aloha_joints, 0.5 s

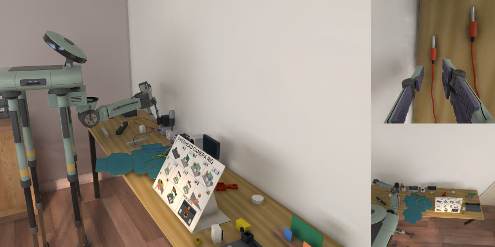R joints -11 98 -91 72 80 -94 -22, 719 438 73, 30 -8 -95, -93 -26 -27, 33. Torso joints 581. Base. Camera 226 -1933 796, 28 91 -31, 95 -30 0
[-0.199, 1.715, -1.587, 1.257, 1.395, -1.646, -0.381, 0.27, 0.581, 0.000, 0.000, 0.000]

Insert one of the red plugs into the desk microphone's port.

[-0.175, 1.680, -1.571, 1.231, 1.405, -1.615, -0.428, 0.21, 0.581, 0.000, 0.000, 0.000]
